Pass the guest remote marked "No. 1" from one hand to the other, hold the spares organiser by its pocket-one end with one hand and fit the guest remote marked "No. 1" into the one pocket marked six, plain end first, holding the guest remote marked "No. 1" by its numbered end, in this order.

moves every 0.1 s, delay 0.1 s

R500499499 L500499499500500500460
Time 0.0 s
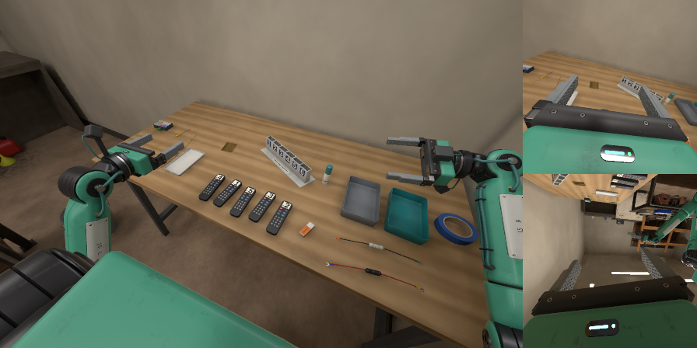C544 R584586356407514535469526408110e619622256 L430582372541511591591496459110e402650265

L505512499498501502460
L513532499494502504461
L519545498491503506500
L520548498490504506500
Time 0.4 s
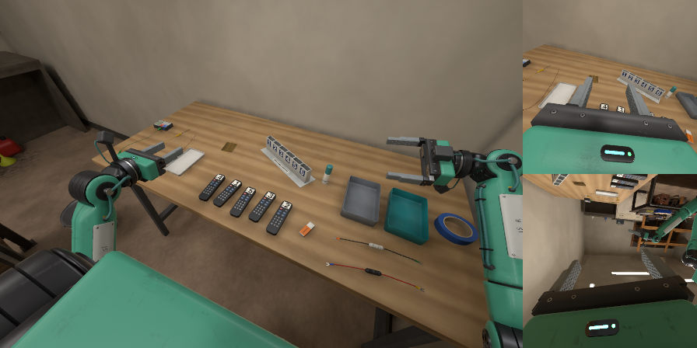C544 R584586356407514535469526408110e619622256 L434591372542517589591497458061e403650262

L520549498490504506500
L519550498489503507500
L519549498489503507500
L519548498490504506500
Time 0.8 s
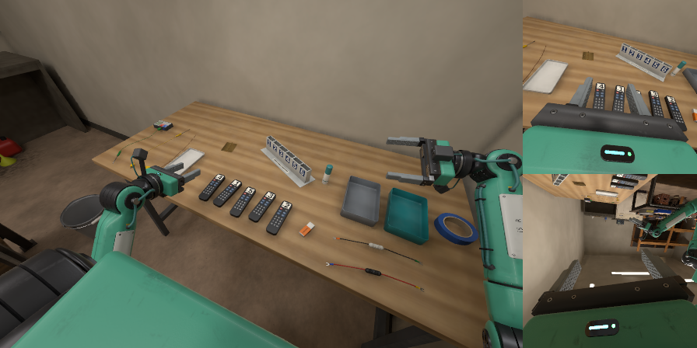C544 R584586356407514535469526408110e619622256 L442612372544535583589499454061e405651255

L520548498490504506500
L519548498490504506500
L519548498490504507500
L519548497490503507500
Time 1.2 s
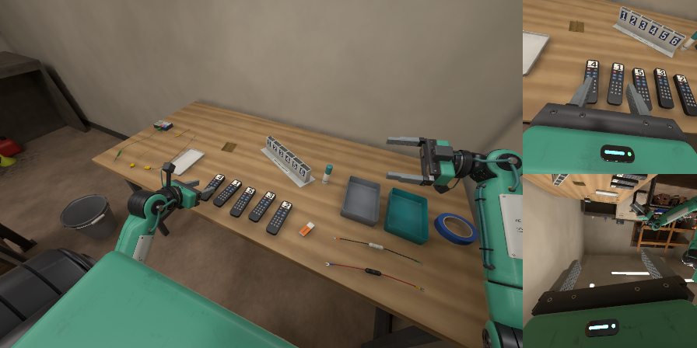C544 R584586356407514535469526408110e619622256 L451633372544550574586500449061e406652252

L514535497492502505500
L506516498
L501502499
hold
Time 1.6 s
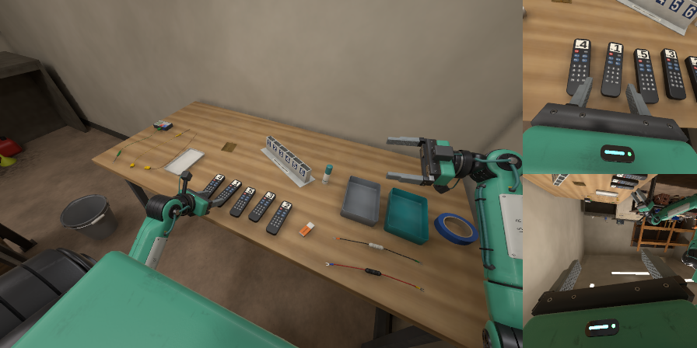C544 R584586356407514535469526408110e619622256 L455645372543559568585500447061e408652253

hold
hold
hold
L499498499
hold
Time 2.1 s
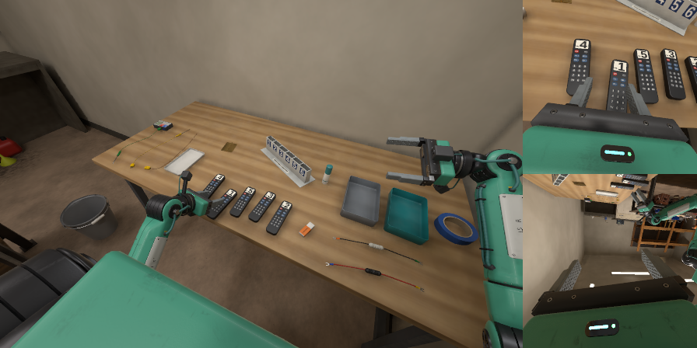C544 R584586356407514535469526408110e619622256 L456645372543559568585500447061e408652253

hold
L499499495
L497498476
L496498460
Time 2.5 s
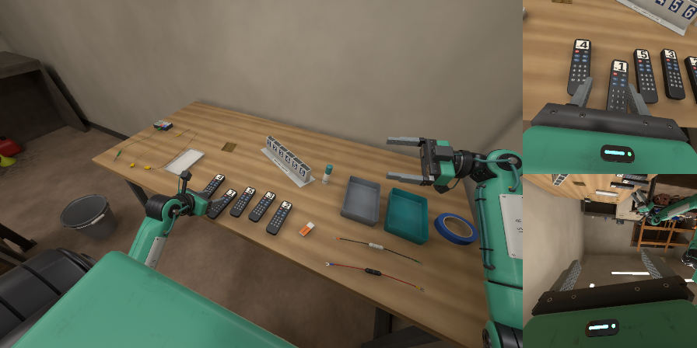C544 R584586356407514535469526408110e619622256 L455645371543559568585500447061e408652252

L500509470
L505521493
L507524507
L506517508
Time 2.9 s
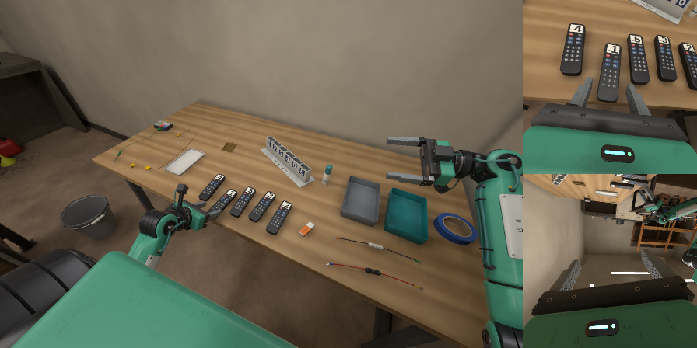C544 R584586356407514535469526408110e619623257 L455649361543559569585500447061e408651240

R499499499 L502508503
hold
hold
L500499500500500499460
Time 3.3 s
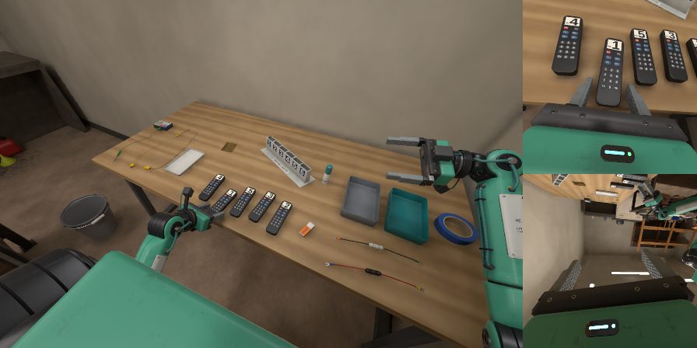C544 R584586356407514535469526408110e619622256 L457654363543559568585500447061e410651240

L500499500500500500460
L500499499500500500460
L500499499500500500490
L500500499500500500490
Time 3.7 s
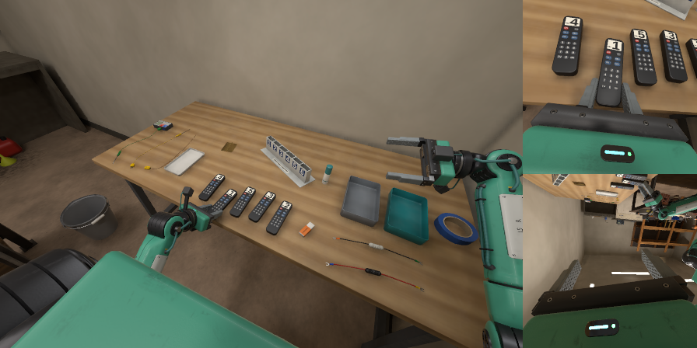C544 R584586356407514535469526408110e619622256 L457654363543559568585500447041e410651240

L500499499500500500490
hold
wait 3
R489501506502497496460 L499483500
R479503512504494491500 L500465500501500500500
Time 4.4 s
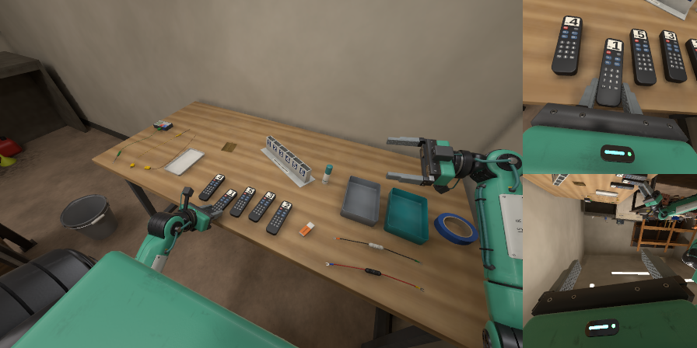C544 R584587356407514535470526408108e619622257 L457653363543559568585500447041e410651240

R473503516505493489500 L507454502503502500500
R474503516505493489500 L515451504505506501500
R475504515505493489500 L526455506508510502500e499503537
R475504515505493489500 L534462508511513502500e502502535
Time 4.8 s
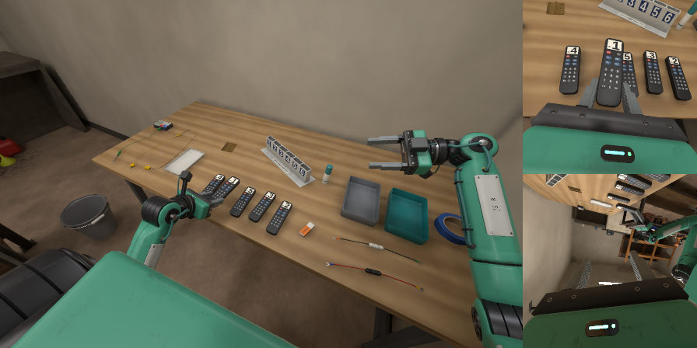C544 R573588363407526526484536408070e617617265 L461634364546556569582504443041e408652250

R476504515504493489500 L539468509513514501500e502501533
R476503515504493489500 L539472508513514502500
R475503515505493490500 L539474508513514502500
R476503515505493490500 L539473508513515502500
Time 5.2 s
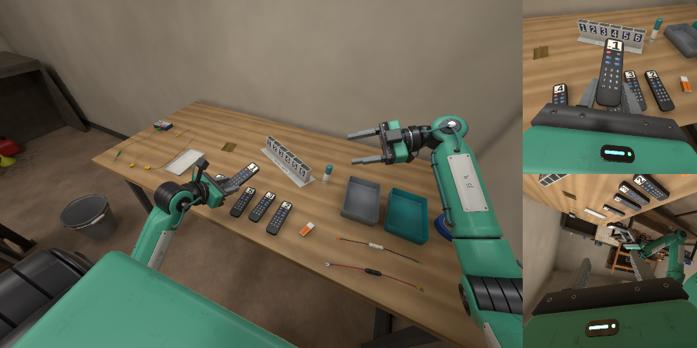C544 R561591371410541518503544410070e612609277 L480620368559545567567520428041e409652268

R476504516505493489500 L539473508513515502500
R476503516505493489500 L539474507513514502500
R476503515505493489500 L539474507513514502500
R477503515505493489500 L539474507513515502500
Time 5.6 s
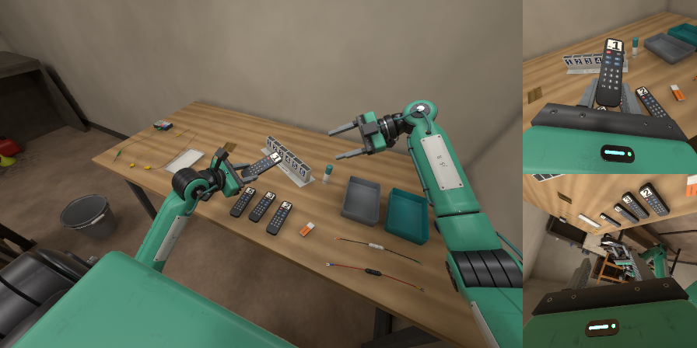C544 R552592377415552512517548414070e607602284 L494611371570536562552534421041e410651280

R477503516505493489500 L539474506513515502500
R478503515504493490500 L536476506512514501500e513491536
R487502508503496494500 L523484503507508500500e511495523
R496500501 L509493500503503500500e505498509
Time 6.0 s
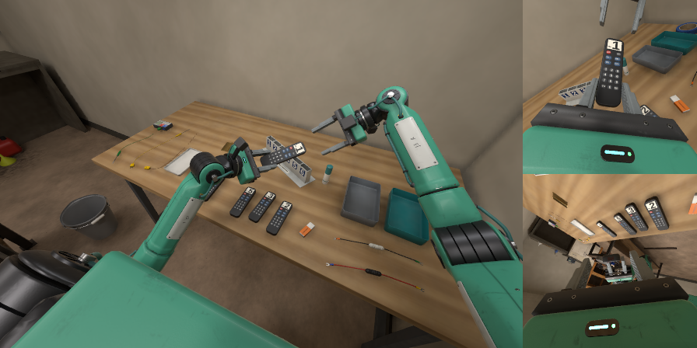C544 R543594384423563507534549420070e600593293 L509601374580528552535549420041e414647296

hold
hold
hold
hold
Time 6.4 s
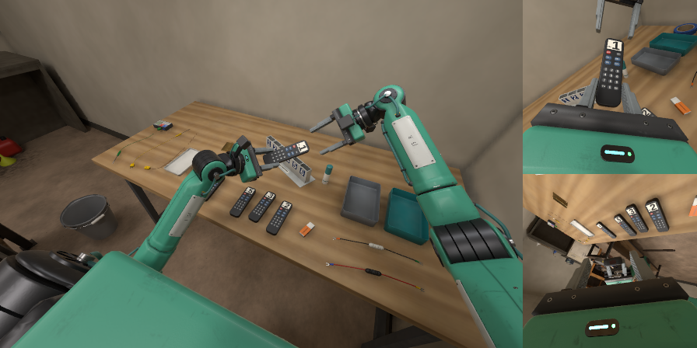C544 R543594384423564507534550420070e599592294 L510600374581528552534550420041e414646298

hold
R500498498
L501499498
hold
hold
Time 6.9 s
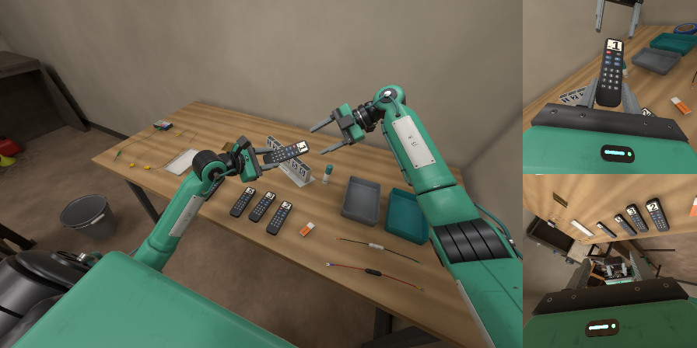C544 R542594384423564507534550420070e599592294 L510601374581528552534550420041e414646298

hold
R482506494
R465513490500500499500e485517500
R460514489500499499500
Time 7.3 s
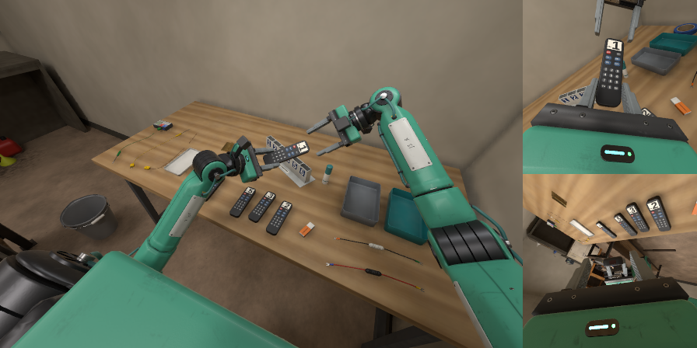C544 R537596383423564507534550420070e598593294 L510601374581528552534550420041e414646298

R468511491
R477508492
R484507494
R492502496
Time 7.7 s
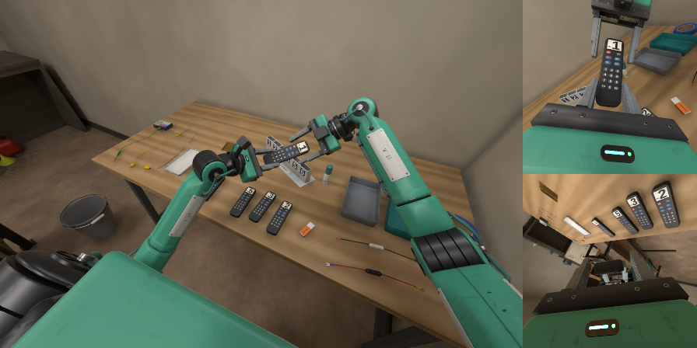C544 R525601380424564507535550420070e593600293 L510601374581528552534550420041e415646298

hold
R500499498
R500499498500500500460
R500499498500500500460
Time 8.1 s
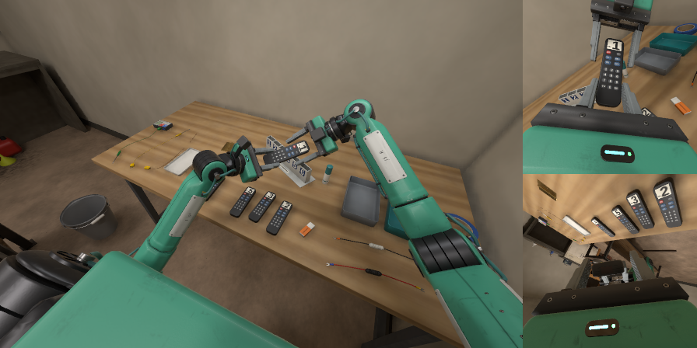C544 R523602379424564507535550420060e592601293 L510601374581528552534550420041e415646298

R501499499500500500460
R501499499500500500460
R501499498501500500490
R501499498501500500490
R501499498500500500490
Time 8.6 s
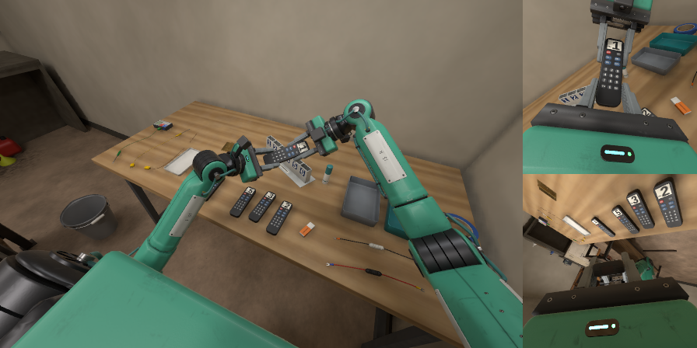C544 R523602380424564507534550420041e592601293 L510601374581528552534550420041e415646298

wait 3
L500498499
hold
hold
R501501498 L500501499
R501507498e498507501 L500506499e501508500
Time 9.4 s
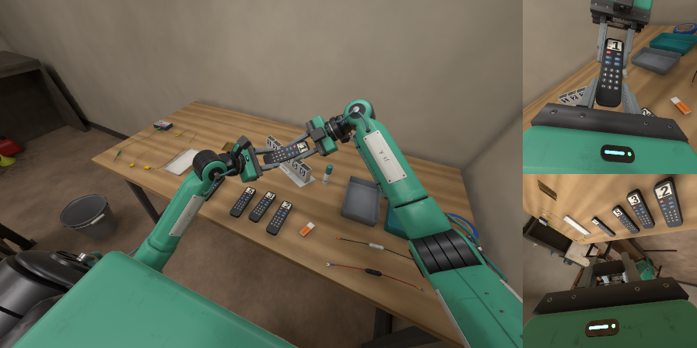C544 R523602380424564507534550420041e592601293 L511601374581528552533550420041e415646298

R501515498e498515501 L500514499e502517501
R501522499e499521501 L500522499e501522500
R501526499e499522500 L500526499e500523497
R501524498e499521500 L500523499e501522498
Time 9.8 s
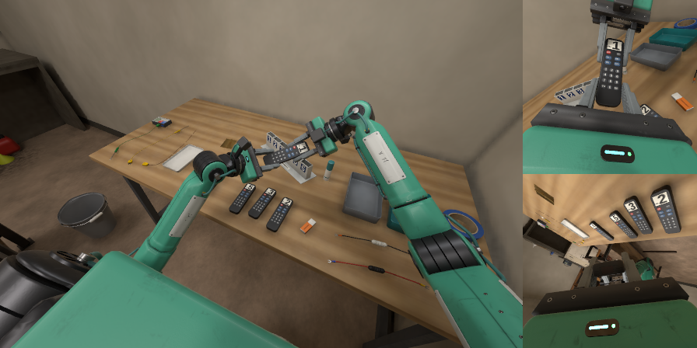C544 R523603380424564507534550420041e592600293 L510602374581528552534550420041e414645297

R501520498e499520501 L500519498e501521500
R501518498e499519501 L500518499e501521502
R501520498e499520501 L500520499e501522501
R501519498e499519501 L500518499e502522502
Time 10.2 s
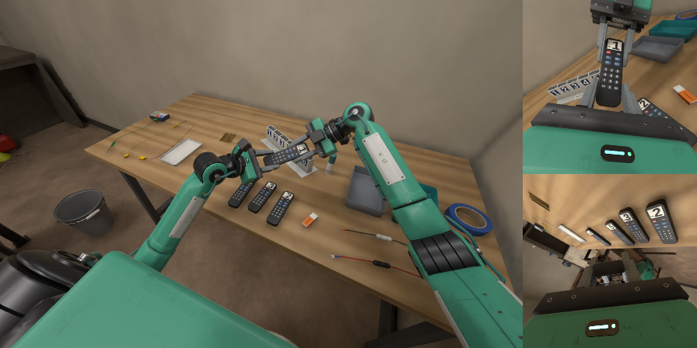C544 R523603380424564507534550420041e592600293 L511602374581528552533550420041e414645297

R501514498e499517503 L500513499e503520505
R501506498 L500505499e503512504
L500500499
hold
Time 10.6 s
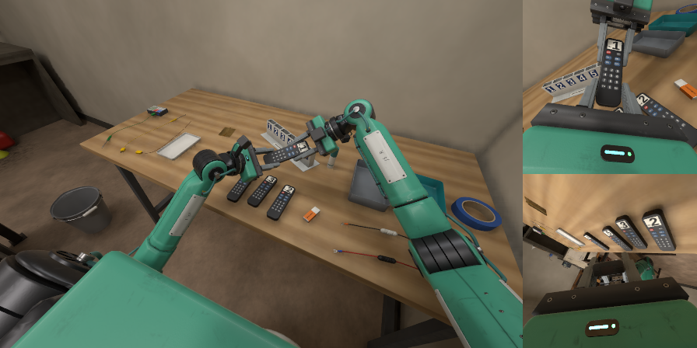C544 R523601379424564507534550420041e592601293 L511600374581528551533550420041e415646298

hold
hold
L500499500500500500540
L500499499500500500540
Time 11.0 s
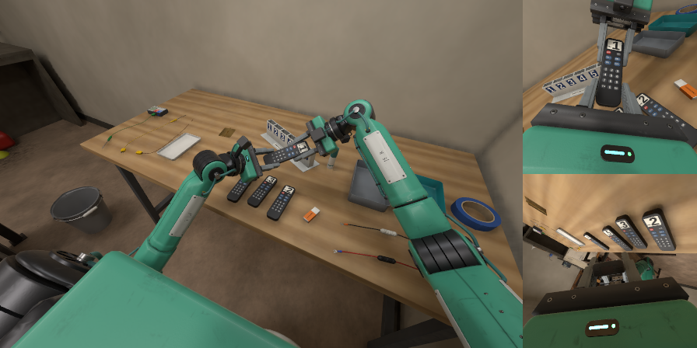C544 R524602380424564507534550420041e592601293 L510601375581528551533550420047e415646298

L500499498500499500540
hold
L499499498500500500500
L482498493
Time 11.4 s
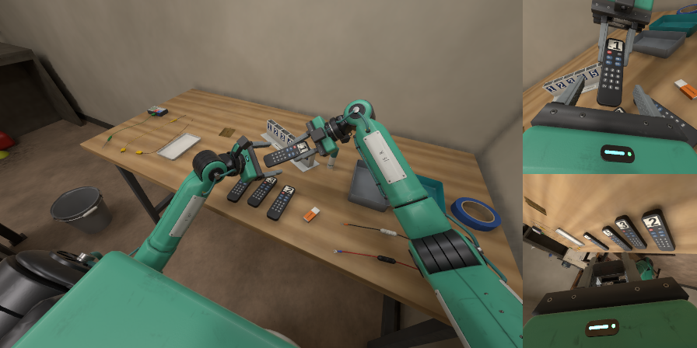C544 R524602379424564507534550420041e592601293 L510601374581528552534550420087e415646298

L463498488501501502500
L466500499502503508500
R500498499501500499500 L482501517503505514500
R505497505502499494500 L497502532504506517500
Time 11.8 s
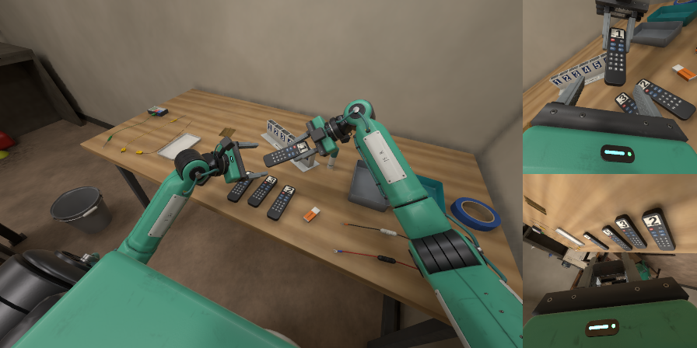C544 R524602380424565507535550420041e593601293 L499601374580533550528554420087e403643296

R509494510504499488500 L504502536504506518500
R510490512505499484500 L505501536504506518500e507473546
R510490512506498483500 L505500536504506518500e512474543
R511490513506498483500 L505500536504506518500e514473540
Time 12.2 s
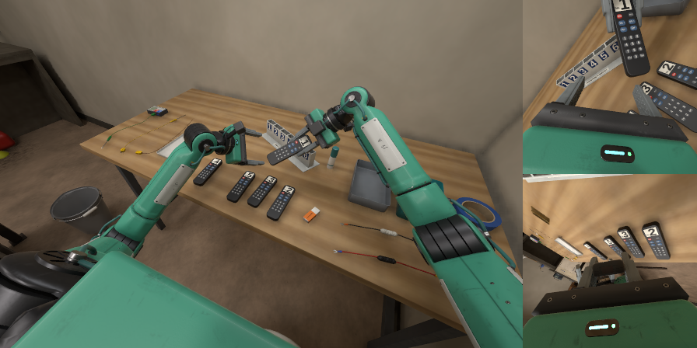C544 R527599384437577510545547424041e592593296 L500602389573551546505563422087e401630314

R511490513506499483500 L505501536504506518500e516473537
R511490513506499483500 L505501536504506517500
R511490512506498484500 L505501536504506517500
R511489513506498484500 L505500536504506518500
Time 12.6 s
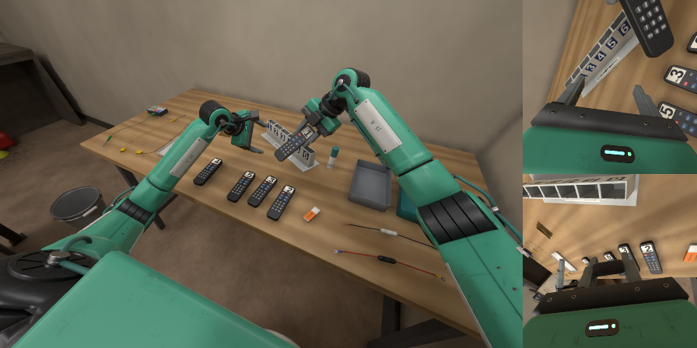C544 R531596390457589516558540429041e590581301 L502603405562566543482565426087e408619330

R511489513506499483500 L505500536504506518500
R511489513506499483500 L505500536504506517500
R511489513505499483500 L504500536504506517500e529475523
R512489513505499484500 L504499536504506518500e531475521
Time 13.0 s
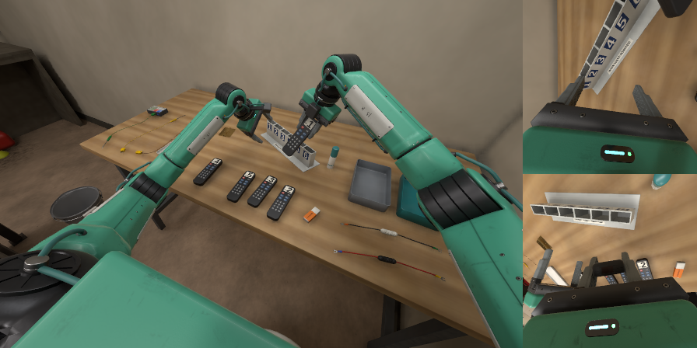C544 R536592396480595523568530433041e587570304 L504603422547578542459561433087e417607342

R511489512506498484500 L505500536505506518500
R511490512506498483500 L505500537505506517500
R511490513506499483500 L504499537505506517500
R510490513506499484500 L505499537504506518500
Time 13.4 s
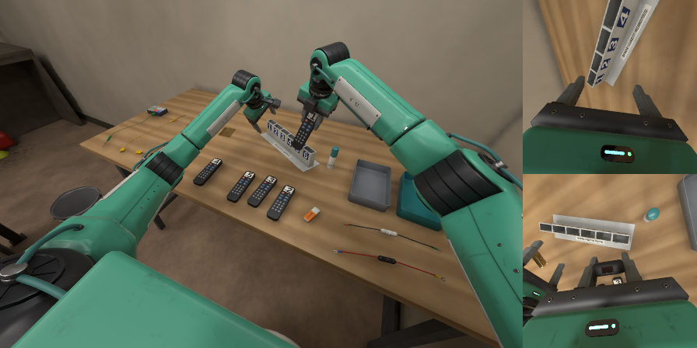C544 R540588402503595530576518437041e581561305 L505604438530585543438552441087e429596350

R511491513506499484500 L505501536504505518500
R512492512506498483500 L504512531504505515500
R511493511505499484500 L503523523504504511500
R506494507504499490500 L502520513503502507500
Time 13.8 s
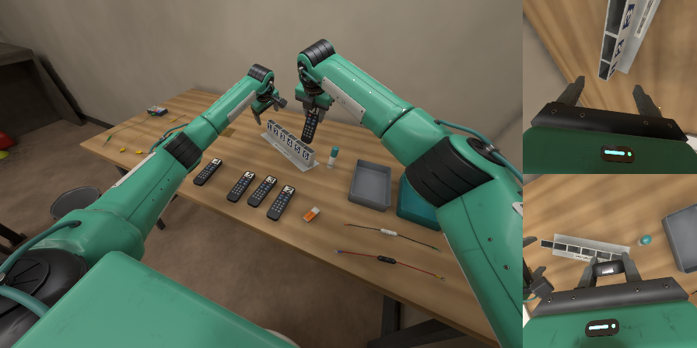C544 R545585409525589538580504440041e576555307 L506608453513588545423538448087e444583355

R502497502
R502499498501500499500
hold
R500499498
